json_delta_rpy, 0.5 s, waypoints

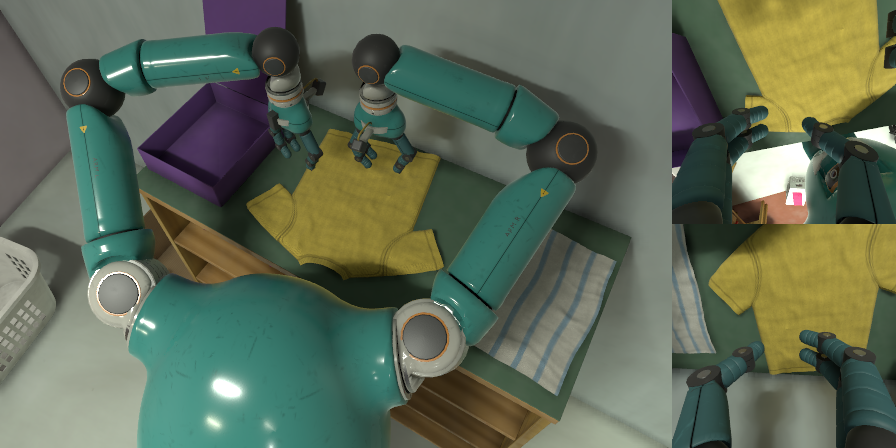R 433 -115 1012, 2 -5 -100, 29 96 -4, 39, tips 0 -31 146, 12 25 147, -12 25 147. L 426 40 1011, 0 -4 -100, -58 -81 4, 37, tips 0 29 146, 12 -25 147, -12 -25 147. Base. Camera -194 -193 1758, 53 15 -83, 19 -98 -6

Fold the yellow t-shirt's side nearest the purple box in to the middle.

{"right": {"position": {"x": 68.6, "y": 53.8, "z": -18.8}, "rotation": {"roll": -1.1, "pitch": -0.9, "yaw": 3.0}, "grip": 0.23, "thumb": {"thumb_x": 0.0, "thumb_y": 5.9, "thumb_z": 0.0}, "index": {"index_x": 0.0, "index_y": -1.1, "index_z": 0.4}, "middle": {"middle_x": 0.0, "middle_y": -1.1, "middle_z": 0.4}}, "left": {"position": {"x": -2.0, "y": 37.7, "z": -21.9}, "rotation": {"roll": -0.8, "pitch": 0.4, "yaw": 1.5}, "grip": 0.25, "thumb": {"thumb_x": 0.0, "thumb_y": -3.7, "thumb_z": -0.9}, "index": {"index_x": 0.0, "index_y": 1.3, "index_z": -0.7}, "middle": {"middle_x": 0.0, "middle_y": 1.3, "middle_z": -0.7}}, "base": {"forward": 0.2, "left": 0.1, "turn_left": 0.0}}
